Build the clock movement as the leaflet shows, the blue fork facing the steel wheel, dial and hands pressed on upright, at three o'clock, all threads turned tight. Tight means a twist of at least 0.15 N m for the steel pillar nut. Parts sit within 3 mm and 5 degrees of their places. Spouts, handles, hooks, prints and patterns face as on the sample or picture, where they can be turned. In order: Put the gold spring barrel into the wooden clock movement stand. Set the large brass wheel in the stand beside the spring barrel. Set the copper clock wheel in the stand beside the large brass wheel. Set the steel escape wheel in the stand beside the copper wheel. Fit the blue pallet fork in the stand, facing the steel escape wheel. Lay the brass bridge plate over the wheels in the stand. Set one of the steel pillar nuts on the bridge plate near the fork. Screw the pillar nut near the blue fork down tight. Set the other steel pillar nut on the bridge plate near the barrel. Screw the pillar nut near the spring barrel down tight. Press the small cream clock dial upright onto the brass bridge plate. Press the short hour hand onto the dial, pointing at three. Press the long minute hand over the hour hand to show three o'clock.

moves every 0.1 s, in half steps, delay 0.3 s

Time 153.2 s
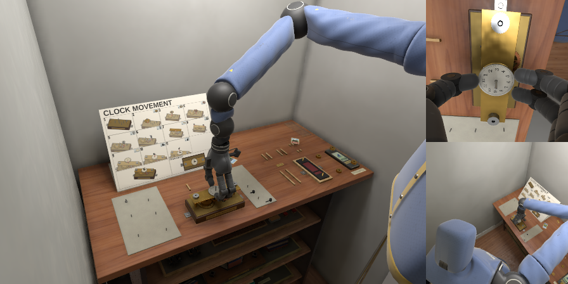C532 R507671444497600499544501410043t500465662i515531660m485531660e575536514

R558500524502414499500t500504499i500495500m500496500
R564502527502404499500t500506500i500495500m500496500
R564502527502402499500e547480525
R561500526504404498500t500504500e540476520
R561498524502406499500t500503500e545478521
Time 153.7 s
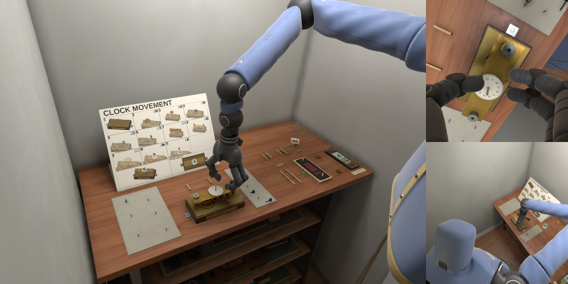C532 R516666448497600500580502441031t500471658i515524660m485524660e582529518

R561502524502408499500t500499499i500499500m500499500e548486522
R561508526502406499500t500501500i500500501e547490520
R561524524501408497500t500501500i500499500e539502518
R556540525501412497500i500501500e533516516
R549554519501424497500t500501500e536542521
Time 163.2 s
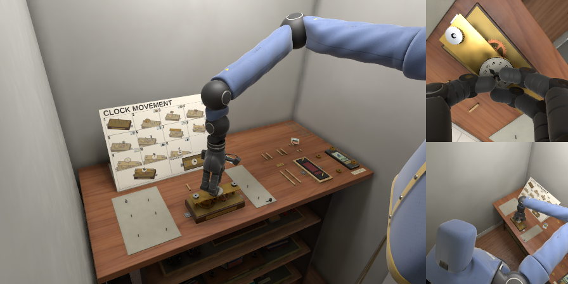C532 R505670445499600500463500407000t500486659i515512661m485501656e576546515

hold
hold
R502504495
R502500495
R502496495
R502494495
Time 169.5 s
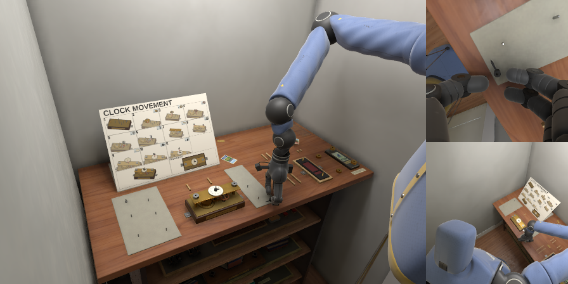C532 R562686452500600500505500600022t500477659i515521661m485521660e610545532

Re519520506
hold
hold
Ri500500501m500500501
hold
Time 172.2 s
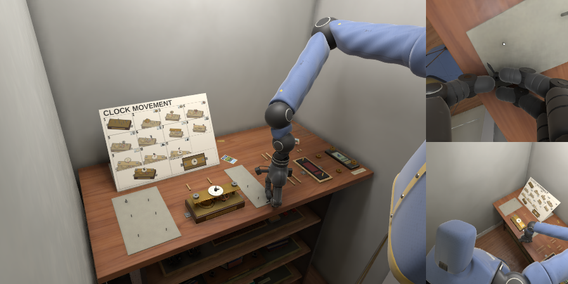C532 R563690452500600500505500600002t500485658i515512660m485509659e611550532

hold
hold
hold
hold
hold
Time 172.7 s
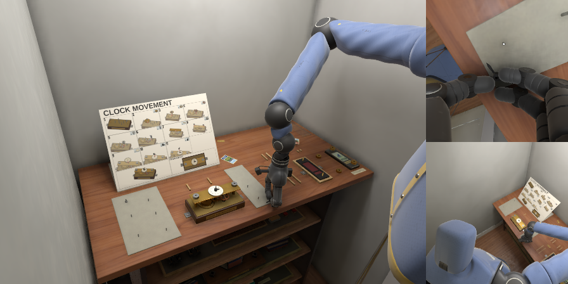C532 R563690453500600500505500600001t500485658i515511660m485507658e611550532

hold
R501488497
R501478497
R499470498
R498468496500502500500
R490462494500510500500
R476456493502522499500
R450446488502542499500
R427442482500562500500
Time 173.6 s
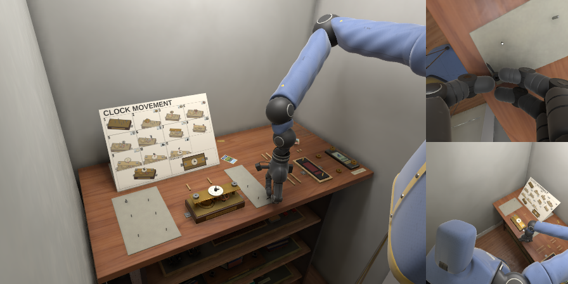C532 R562685453500600500505500600001t500485658i515511660m485507658e612547532

R406450480500578500500e439472478
R398462479501588497500e425480470
R396470478501592497500e426490467
R393470478500592500500
R393472478501594502500
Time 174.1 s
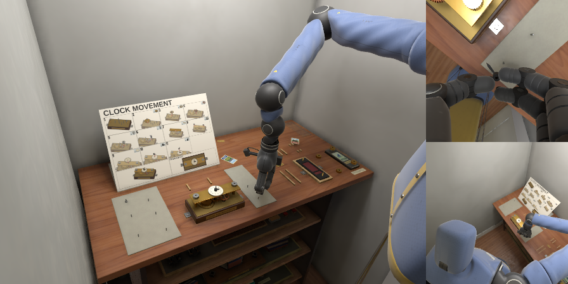C532 R547672450499600500548500588001t500485658i515511660m485507658e602540529

R398474479503592501500
R406476482503582501500
R420478481501570502500
R447488485501548502500e469500480
R473496492501526502500
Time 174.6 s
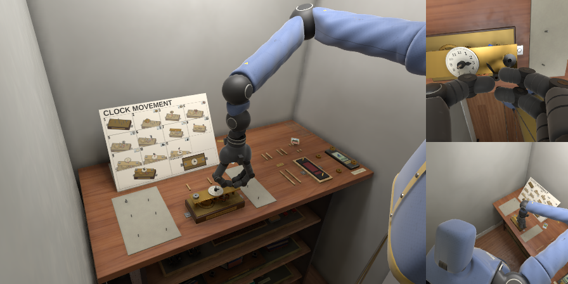C532 R519665445501600500598499522001t500485658i515511660m485507658e583539519

R489502497
R499506498
hold
hold
Rt500503499i500495497
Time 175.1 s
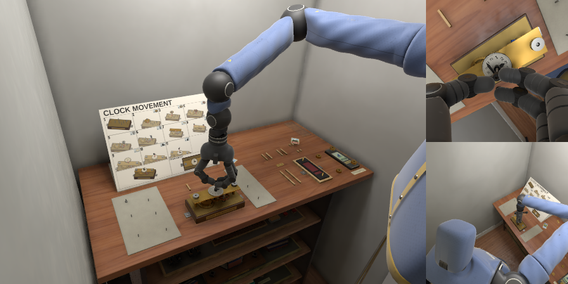C532 R506663443500600500599500483001t500485658i515511660m485507658e575539514

hold
R501498497500502500500
R501506497500506500500
R501512497500510500500
R503512496
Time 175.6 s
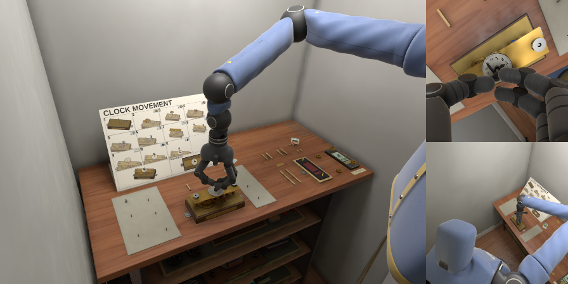C532 R506664443500600500599500484001t500485659i515511660m485507658e575540514

R501508497
R501504497
hold
hold
R501502497t500504498i500494497m500499500
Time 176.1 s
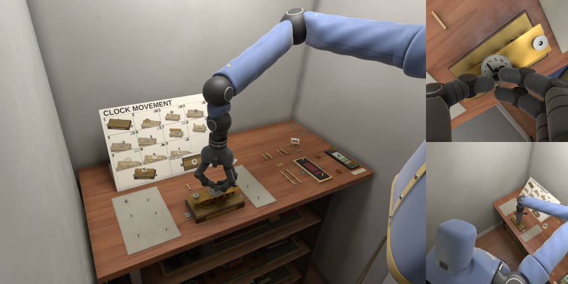C532 R506666443500600500598500479001t500485659i515511660m485507658e575542514

R501506497t500508496i500491495m500496498
Rt500511494i500489494m500494497
R501500497
Rt500511494i500487493m500496498
Ri500486493m500497499
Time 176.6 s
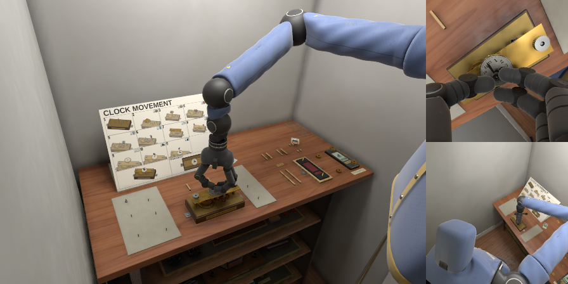C532 R506668443500600500598500479000t500486659i515512660m485505657e575543514

hold
hold
R501500497
R501504497
R501506497
R501508497
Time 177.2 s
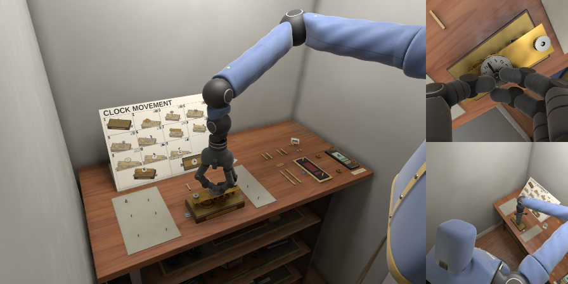C532 R506668443500600500598500479000t500487659i515512661m485501656e575543514

R501510497
hold
hold
R503504496
R503500496
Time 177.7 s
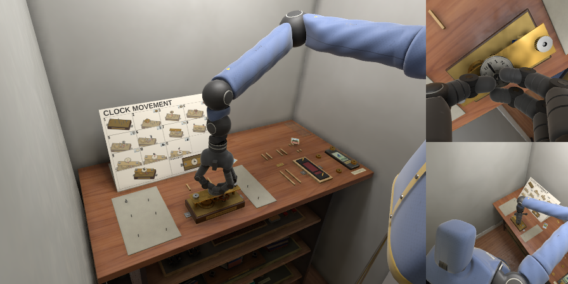C532 R506669443500600500598500479000t500487659i515512661m485501656e575544514

R503498496
R503494496
hold
hold
Rt500509495i500489494
R501498497t500503498i500496498m500499500
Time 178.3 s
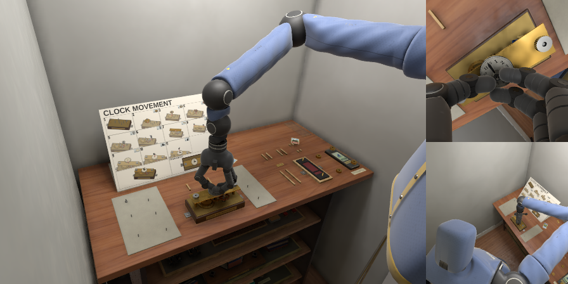C532 R506669443500600500598500479000t500487659i515512661m485501656e575544514

Rt500499500i500501500m500501500
Rt500498500i500502500m500502500
Rt500496500i500504500m500504500
Rt500495500i500505500m500505500
R501498497t500494499i500506499m500513502
Rt500497499i500503499m500513503
Rm500510503
R501496497t500499500i500502500m500507502
R501484497t500490501i500510500m500513501
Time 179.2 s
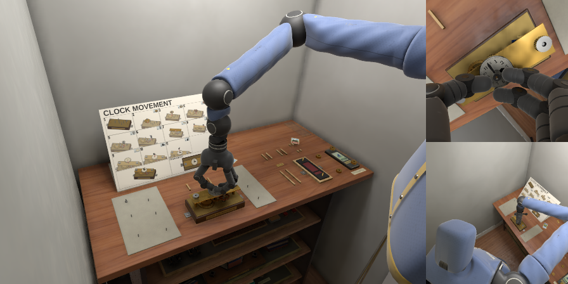C532 R506669443500600500598500479009t500481659i515517661m485507657e575544514

R501468497t500489500i500512500m500513501
R502450499t500491500
R508438502m500505500e505424502
R521430518e521410509
R535426536e546430523
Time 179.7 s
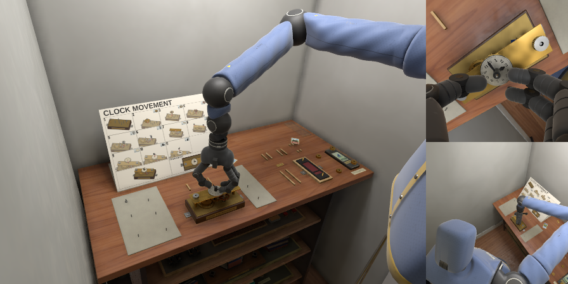C532 R506666443500600500598500479031t500472659i515526660m485526660e575542515

R547430545
R547434545
R537450535e548452518
R522468520501500497500e525446505
R508482507e508466498
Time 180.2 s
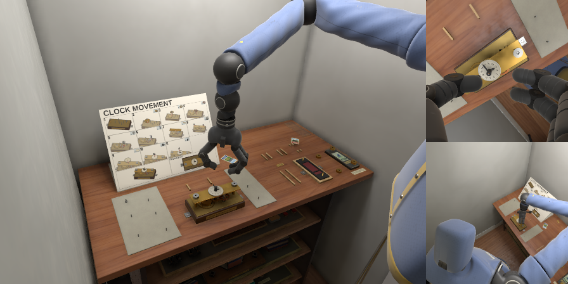C532 R513649449499600500598501479040t500468659i515530660m485530660e585525519

Re501486497
hold
hold
hold
hold
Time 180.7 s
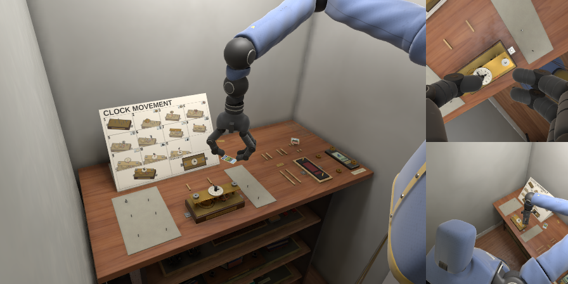C532 R519641455500600500598500479040t500468659i515531660m485531660e591515521

hold
hold
hold
hold
hold
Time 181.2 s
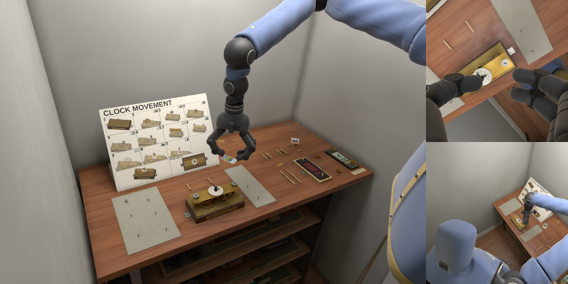C532 R519641455500600500598500479040t500468659i515531660m485531660e591514521

hold
hold
hold
hold
hold
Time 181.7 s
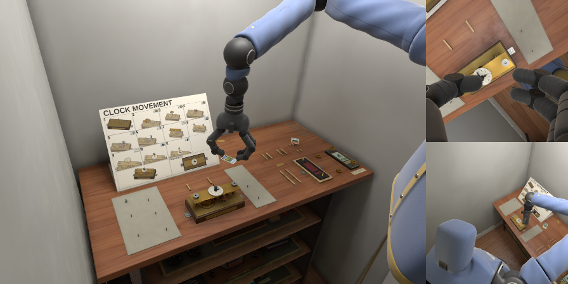C532 R519641455500600500598500479040t500468659i515531660m485531660e591514521

hold
hold
hold
hold
hold
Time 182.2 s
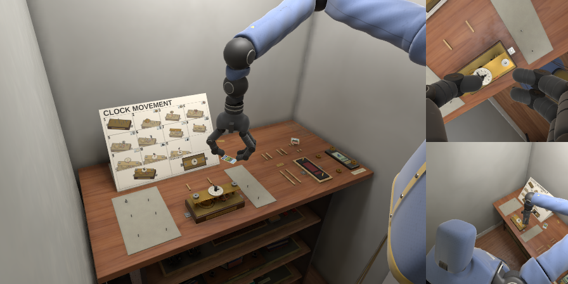C532 R519641455500600500598500479040t500468659i515531660m485531660e591514521

done
